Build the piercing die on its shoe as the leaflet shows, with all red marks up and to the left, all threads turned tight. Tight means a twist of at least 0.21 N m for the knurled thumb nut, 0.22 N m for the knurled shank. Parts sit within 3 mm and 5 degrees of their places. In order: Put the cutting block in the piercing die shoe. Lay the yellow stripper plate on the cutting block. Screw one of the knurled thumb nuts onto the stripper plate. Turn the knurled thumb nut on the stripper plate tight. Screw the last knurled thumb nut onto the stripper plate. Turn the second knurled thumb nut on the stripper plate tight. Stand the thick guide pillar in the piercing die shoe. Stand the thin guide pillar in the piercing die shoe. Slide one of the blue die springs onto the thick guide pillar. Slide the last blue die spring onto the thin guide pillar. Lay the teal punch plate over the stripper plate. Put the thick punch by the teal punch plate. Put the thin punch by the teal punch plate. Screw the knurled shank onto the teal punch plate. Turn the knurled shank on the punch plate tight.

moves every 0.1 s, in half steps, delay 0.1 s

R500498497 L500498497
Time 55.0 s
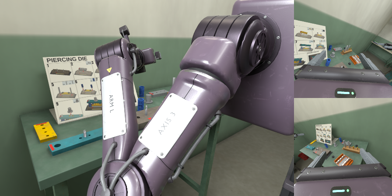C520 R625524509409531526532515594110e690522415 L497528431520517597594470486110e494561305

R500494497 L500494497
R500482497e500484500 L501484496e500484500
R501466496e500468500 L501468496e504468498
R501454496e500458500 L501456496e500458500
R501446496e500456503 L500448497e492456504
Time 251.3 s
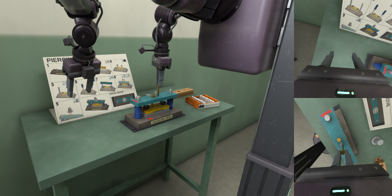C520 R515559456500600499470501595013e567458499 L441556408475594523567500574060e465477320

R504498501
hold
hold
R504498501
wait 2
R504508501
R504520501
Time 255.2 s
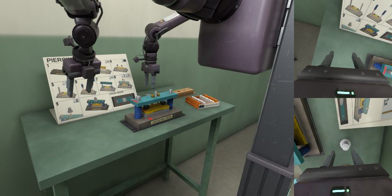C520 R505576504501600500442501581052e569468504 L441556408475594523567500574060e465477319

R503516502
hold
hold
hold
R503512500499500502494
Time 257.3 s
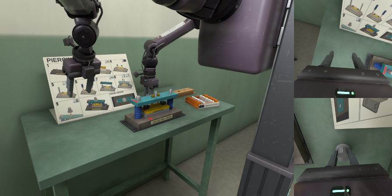C520 R504595505500600500439500579032e566482503 L441556408475594523567500574060e465477319

hold
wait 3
R503482500500498500500
R503464495500494500500
R505444479500484500500
R507430459500478500500
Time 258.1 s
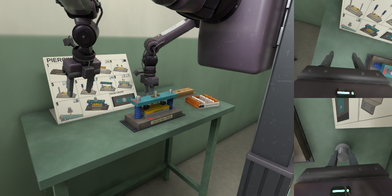C520 R504592505500600500437500578032e567480503 L441556408475594523567500574060e465477319

R510426441500474500500
R512430428500472500500
R513436419500472500500
R513440416500472500500
R513442416498472499500
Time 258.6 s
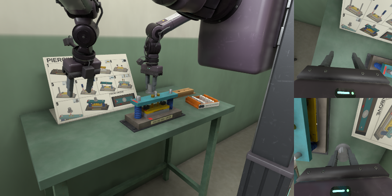C520 R506573488500600500420499560032e570467504 L441556408475594523567500574060e465477319

R514442414498474499500
R515444413499476502500
R514450414499480502500
R514458414498488499500
R513472423
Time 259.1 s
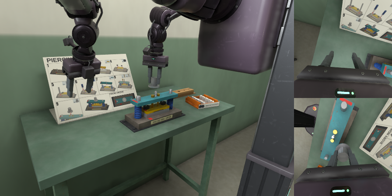C520 R510557462499600500408500539032e567457499 L441556408475594523567500574060e465476320

R510498448
R507516476500492500500
R505514493500458500500e491494491
R503504500499420502500e495480487
R503496500499404502500
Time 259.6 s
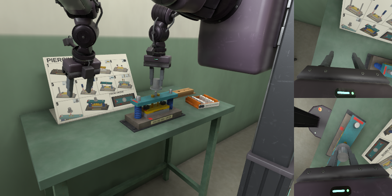C520 R511558453500600500403500524032e563457496 L441556408475594523567500574060e465476320

R503496500500408500500
R503496500502444501500
R503496500500482500500
hold
R503498502500500500500
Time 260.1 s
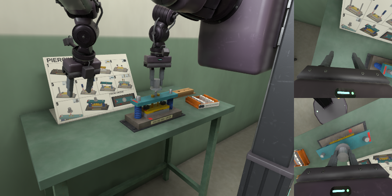C520 R511558453500600500407500463032e562452493 L441556408475594523567500574060e465477320

hold
hold
R504500498
R504506501
R504508501
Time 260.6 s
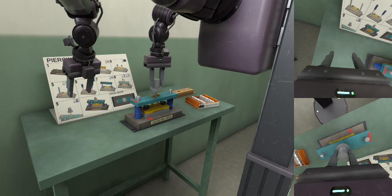C520 R511559453500600500407500463032e562452493 L441556408475594523567500574060e465477320

R504508501
R503508500
R503508500
hold
hold
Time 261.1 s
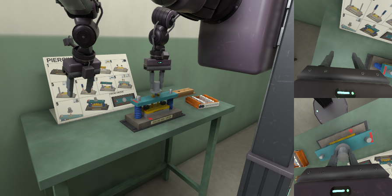C520 R511562453500600500407500463032e561454493 L441556408475594523567500574060e465477320

hold
R503502500
R503508500
R503506500
hold
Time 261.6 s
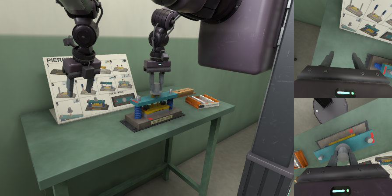C520 R511563453500600500407500463032e561455493 L441556408475594523567500574060e465477320

hold
R504498501500546500500
R504498501500590500500
R504498501500604500500
R504498501500608500500
R504498501500608500500e500526507
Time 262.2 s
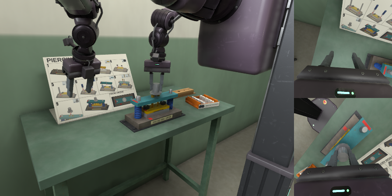C520 R511563453500600500401500517032e562460496 L441556408475594523567500574060e465477320

R504498501500606500500
R503498500500606500500
R503498500500608500500e497512500
R503498500500608500500e495500497
R504498501500606500500e497504498
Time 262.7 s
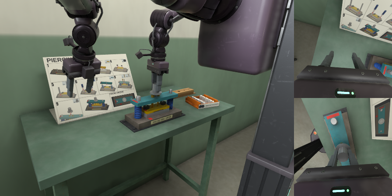C520 R511563453500600500464500593032e563466498 L441556408475594523567500574060e465477320

R504498501500606500500e498502499
R504498501500608500500e497504498
R504498501500608500500e495496494
R504498501500608500500e497502498
R504498501500606500500e495494494
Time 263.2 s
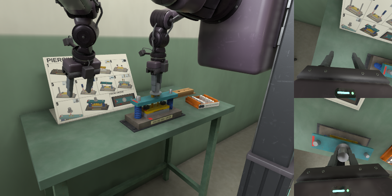C520 R511564453500600500561500579032e562466498 L441556408475594523567500574060e465477320

R504498501500606500500
R504498501500608500500e497502498
R504498501500608500500e495496494
R504498501500606500500e497502498
R504498501500606500500e497500498
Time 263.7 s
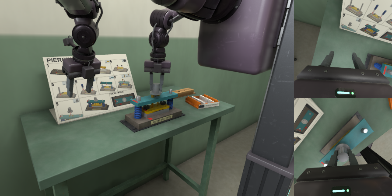C520 R511564453500600500599500488032e562465498 L441556408475594523567500574060e465477320

R504498501500608500500e497502498
R504498501500606500500e498500499
R504498501500606500500e498502499
R504498501500606500500e496494495
R504498501500608500500e497500498
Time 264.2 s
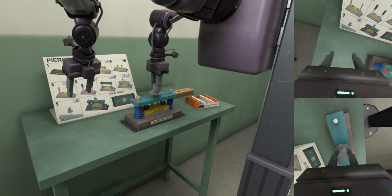C520 R511564453500600500532500405032e562465498 L441556408475594523567500574060e465477320

R504500501500600500510
R504500501500560500509
R504500501500520500500
hold
hold
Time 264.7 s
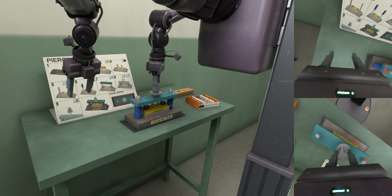C520 R511564453500600500474500403032e562468499 L441556408475594523567500574060e465476320

hold
hold
hold
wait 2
R501500498
hold
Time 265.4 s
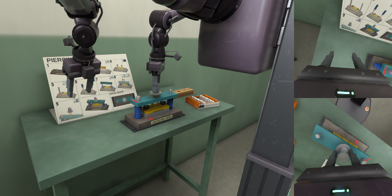C520 R511564453500600500474500403041e562468499 L441556408475594523567500574060e465476320

hold
hold
R504498498500456500500e494482491
R504498498500410500500
R503498500502394501500
R504498501500394500500e497472490
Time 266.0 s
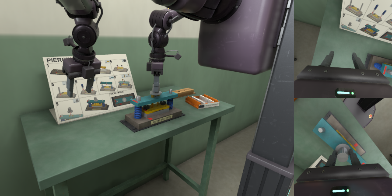C520 R511564453500600500518500402041e561464497 L441556408475594523567500574060e465477320

R503498500500394500500
R502498501500394500500
R503498500500394500500e494470484
R503498500500392500500
R503498500500392500500e496470482
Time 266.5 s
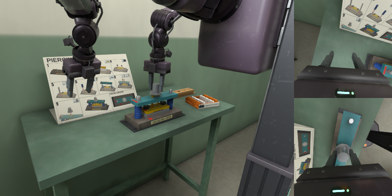C520 R511564453500600501589500455041e560457494 L441556408475594523567500574060e465476320

R503500500500394500500
R504498501500394500500e495470479
R503498500500394500500
R503498500500394500500e494470474
R503498500500392500500
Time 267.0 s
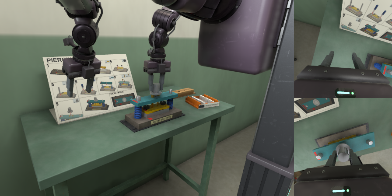C520 R511564453500600501585500553041e559449488 L441556408475594523567500574060e465476320

R503498500499394502500
R503500500500394500500e494472471
R503498500500394500500
R503498500500394500500
R503498500500394500500e496490485
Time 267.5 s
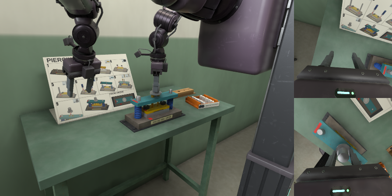C520 R511564452500600500499500600041e558441480 L441556408475594523567500574060e465477320

R503498500500394500500e498500499
R502498501500394500500e497500498
R503500502500394500500e498502499
R503498500500392500500e499506504
R504498498500394500500e498502499
